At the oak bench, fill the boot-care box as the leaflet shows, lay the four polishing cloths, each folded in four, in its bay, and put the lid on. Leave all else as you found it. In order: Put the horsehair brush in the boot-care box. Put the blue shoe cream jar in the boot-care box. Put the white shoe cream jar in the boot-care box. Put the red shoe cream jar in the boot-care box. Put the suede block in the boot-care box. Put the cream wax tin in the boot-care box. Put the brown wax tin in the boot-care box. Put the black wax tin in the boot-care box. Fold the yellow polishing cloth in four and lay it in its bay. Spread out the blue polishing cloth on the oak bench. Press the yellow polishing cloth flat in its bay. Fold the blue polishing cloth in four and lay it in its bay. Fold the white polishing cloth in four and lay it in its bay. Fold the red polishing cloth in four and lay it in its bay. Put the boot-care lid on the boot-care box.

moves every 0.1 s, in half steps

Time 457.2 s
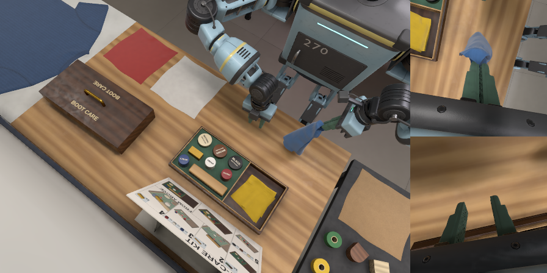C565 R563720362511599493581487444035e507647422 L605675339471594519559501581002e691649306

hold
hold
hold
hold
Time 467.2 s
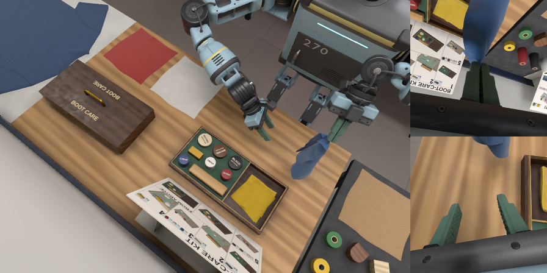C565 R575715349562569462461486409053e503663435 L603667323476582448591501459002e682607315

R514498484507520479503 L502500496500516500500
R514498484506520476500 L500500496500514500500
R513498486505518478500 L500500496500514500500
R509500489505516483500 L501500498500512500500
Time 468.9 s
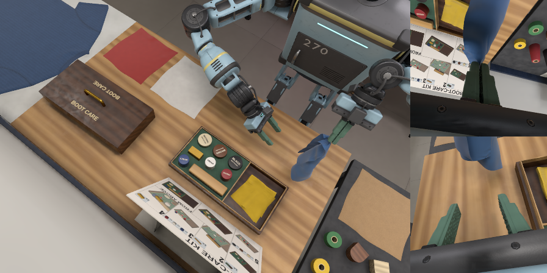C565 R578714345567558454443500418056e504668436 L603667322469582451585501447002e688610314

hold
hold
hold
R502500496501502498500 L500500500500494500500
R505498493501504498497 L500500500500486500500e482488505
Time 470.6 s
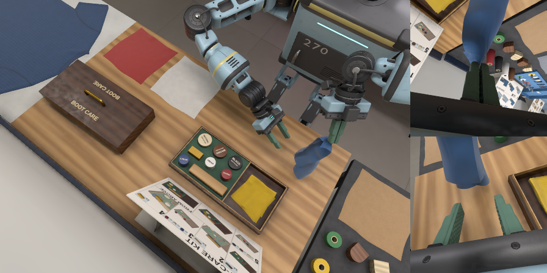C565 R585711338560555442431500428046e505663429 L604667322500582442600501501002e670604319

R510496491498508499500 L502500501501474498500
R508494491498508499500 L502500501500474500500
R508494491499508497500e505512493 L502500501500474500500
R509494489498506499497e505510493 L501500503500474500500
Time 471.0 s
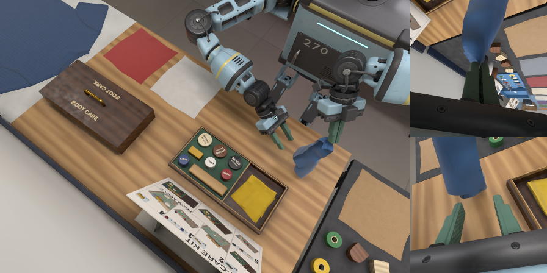C565 R587710336557554438426500433043e506666428 L604667322513582444597501523002e665604320

R508496491500506500500 L502500501500478500500
R505496493 L502500501500486500500
R503500499500502500500
L500500500500498500500
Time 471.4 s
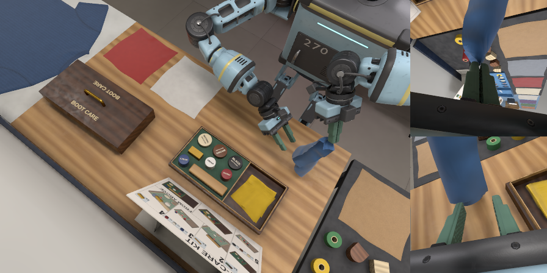C565 R588709334555554436424500435040e508669427 L605667322519582446594501535002e663604321

R500500500
hold
hold
hold
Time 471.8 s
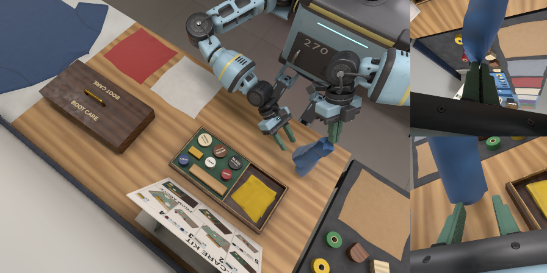C565 R588709334555554436424500435040e508669427 L605667322520582446594501535002e662604321

hold
hold
hold
hold
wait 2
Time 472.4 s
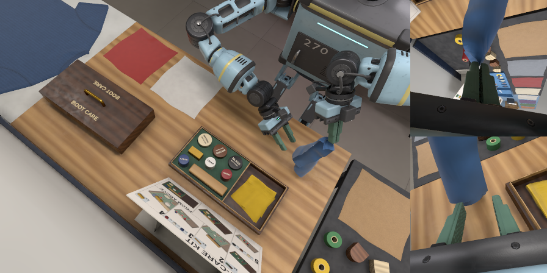C565 R588709334555554436424500435040e508669427 L605667322520582446594501535002e662604321

hold
hold
R500502500500498500500 L500500500500506500500
R499502502500494500500 L500500500500514500500
R501504503500490500500 L499500497500520500500
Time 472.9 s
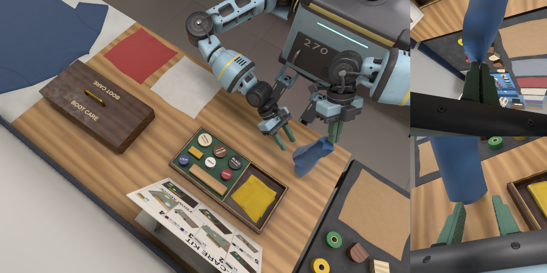C565 R588710335557554438426500433040e507667427 L604667322516582445596500528002e664604321

R500504500500490500500 L499500497500524500500
R500504500500488500500 L499500497500526500500e521498496
R500504500500488500500 L499500497500526500500
R498504499500490500500 L498500499500526500500
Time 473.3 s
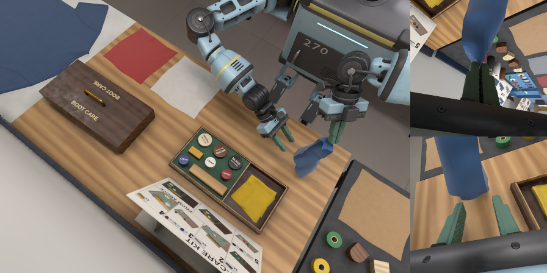C565 R588710335562553443432500427040e507662424 L604667322505582443600500509002e668604319

R500504500500490500500e501486492 L498500499500526500500
R498504499500488500500e502498495 L499500497500526500500
R498504499500488500500 L499498497500526500500
R500504500500490500500 L498498499500526500500
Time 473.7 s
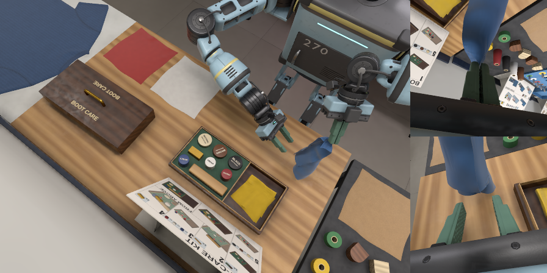C565 R588711334566553447438500422040e507662424 L604667321495582443600500491002e674605318

R502504501500490500500 L498500499500526500500
R501504498500488500500 L499500497500526500500
R501504498500488500500 L501500498500528500500
R501504498500488500500 L501500498500526500500e533506495
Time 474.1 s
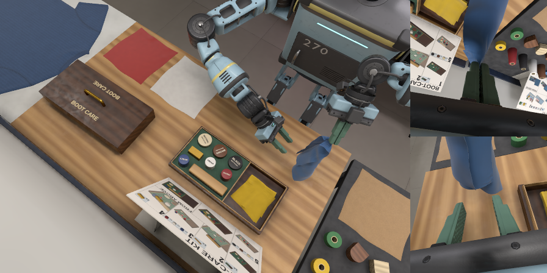C565 R588712334571553454446500416040e509667424 L604667321482582446595500469002e680607316

R503502499500488500500 L498500499500526500500
R503504499500490500500 L498500499500526500500
R503504499500490500500 L499502497500526500500
R503504497502488501500 L499500497500526500500
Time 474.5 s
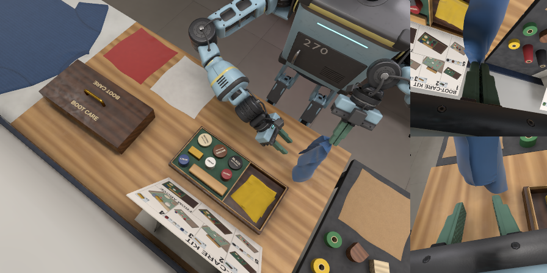C565 R589713334575553460453501412040e510670423 L603667321471582450587500450002e687609315

R503502497500488500500 L499500497500526500500
R505502498500490500500 L499500497499526502500
R503504497500490500500 L498500499500526500500
R503502497500488500500 L500500500500526500500e529512499
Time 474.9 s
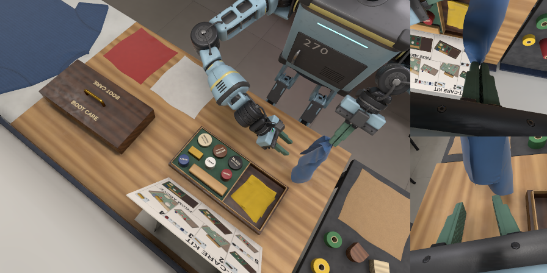C565 R590713334578553467461501408040e512673420 L603667320462582457575500434002e694613313

R503502499500490500500 L501502498500526500500
R503502497500492500500 L501500498500520500500
R503504499500494500500 L500500500500514500500
L500500500500508500500
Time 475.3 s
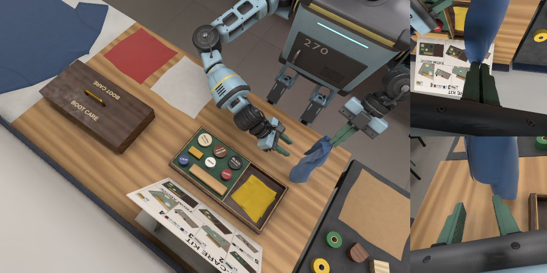C565 R590714333580553471466500406040e514674418 L603667320456581462565500424002e699615313

L500500500
R500500500
hold
hold
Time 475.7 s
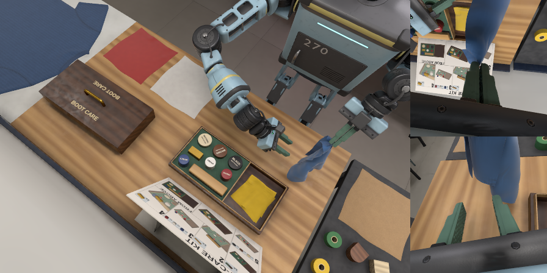C565 R590714333580553471466500406040e514674418 L603667320456582462565500424002e699615313

hold
hold
hold
hold
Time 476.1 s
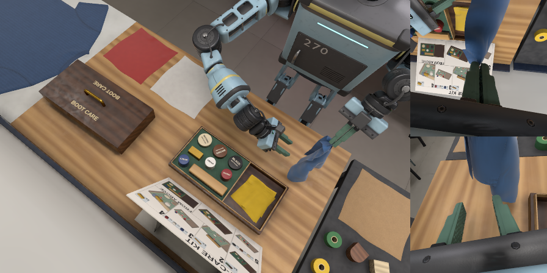C565 R590714333580553471466500406040e514674418 L603667320456582462565500424002e699615313

hold
hold
hold
hold
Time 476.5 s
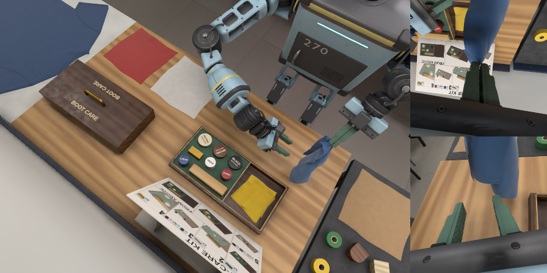C565 R590714333580553471466500406040e514674418 L603667320456582462565500424002e699615313

hold
hold
hold
hold
hold
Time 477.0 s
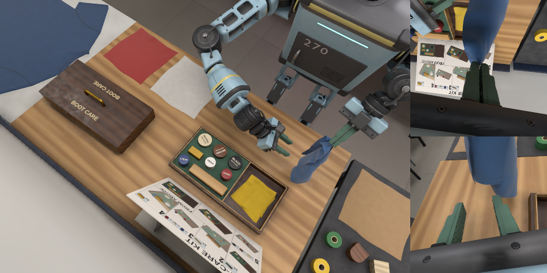C565 R590714333580553471466500406040e514674418 L603667320456582462565500424002e699615313

R504502500500498500497
R511502500500500500494
R518502499
R520502498500500500496
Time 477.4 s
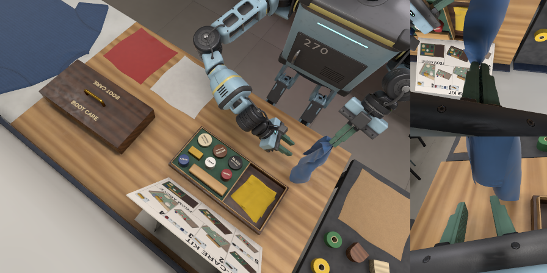C565 R593714333580553472466500406030e515674418 L603667320456582462565500424002e699615313

R520504498
R520504500500500500496
R520504500
R520504498
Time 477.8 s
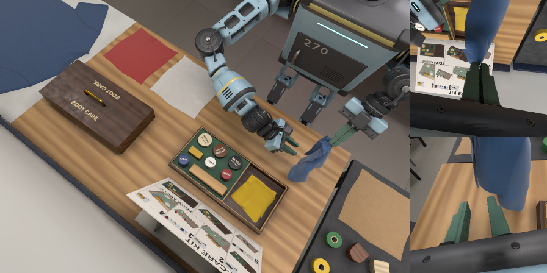C565 R598715333580553472466500406026e516675416 L603667320456582462565500424002e699615313

R520502498
R521502496
R520502494
R518502493
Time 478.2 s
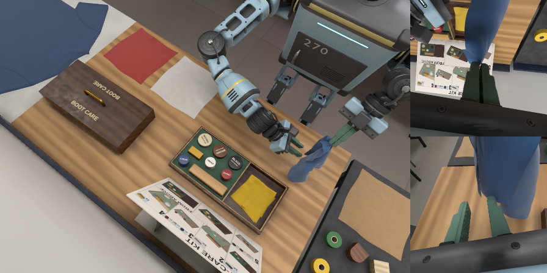C565 R602715332580553472466500406026e518675413 L603667320456582462565500424002e699615313

R518500493
R520498494
R520500494
R518500493
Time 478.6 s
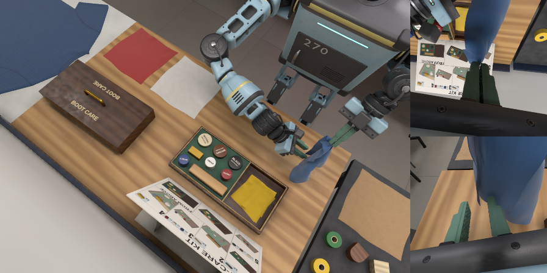C565 R607715330580553472466500406026e521675410 L603667320456582462565500424002e699615313

R515500496
R511500496
R505500498
hold
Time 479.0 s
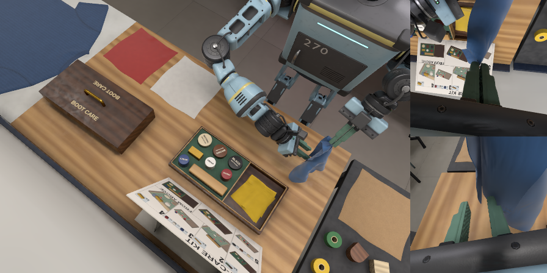C565 R609715329580553472466500406026e522675408 L603667320456582462565500424002e699615313

hold
hold
hold
hold
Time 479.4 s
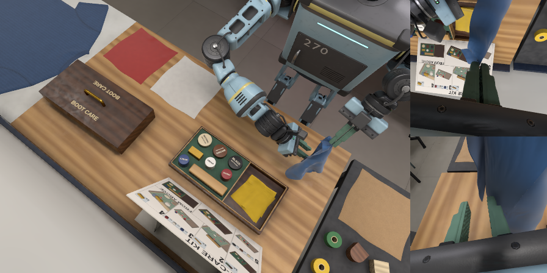C565 R609715329580553472466500406026e522675408 L603667320456582462565500424002e699615313

hold
hold
hold
hold
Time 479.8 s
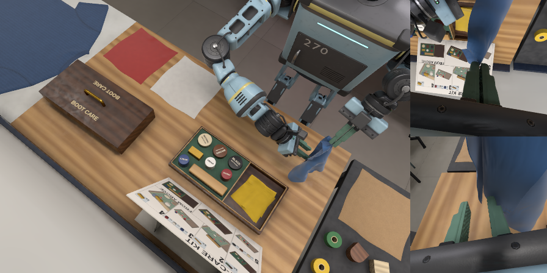C565 R609715329580553472466500406026e522675408 L603667320456582462565500424002e699615313

hold
hold
hold
hold
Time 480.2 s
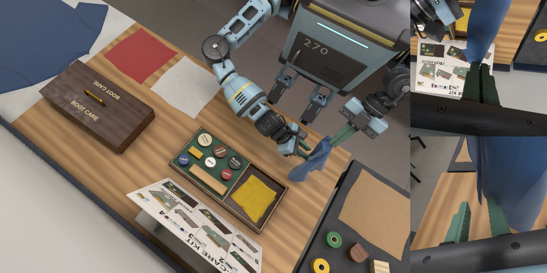C565 R609715329580553472466500406026e522675409 L603667320456582462565500424002e699615313

hold
hold
hold
hold
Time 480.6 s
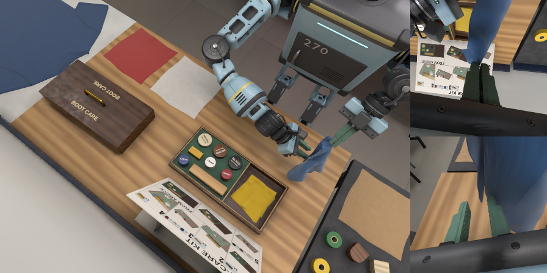C565 R609715329580553472466500406026e522675409 L603667320456582462565500424002e699615313

hold
hold
hold
hold
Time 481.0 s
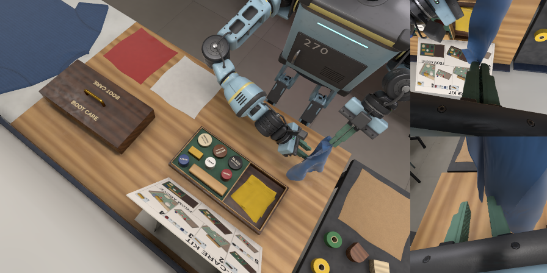C565 R609715329580553472466500406026e522675409 L603667320456582462565500424002e699615313

hold
hold
hold
hold
hold
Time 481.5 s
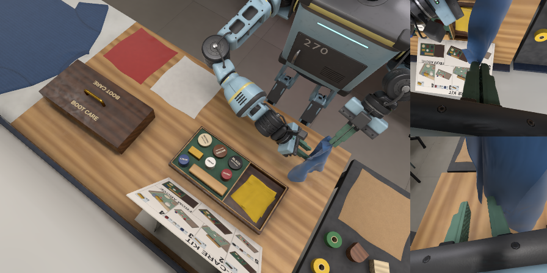C565 R609715329580553472466500406026e522675409 L603667320456582462565500424002e699615313

L501500503500496500500
L500500504500490500500
L501500507500486500500
L501500507500484500500
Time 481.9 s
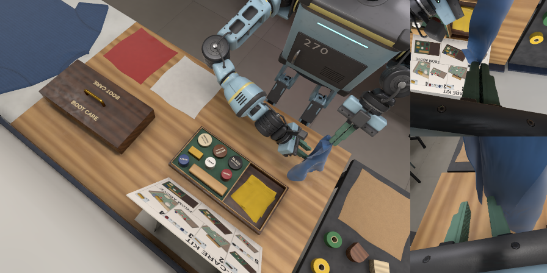C565 R609715329580553472466500406026e522675408 L603667321459582460570500429002e697614313

L501500507500482500500
L503500508500480500500e476482505
L502500510500482500500
L502500510500482500500
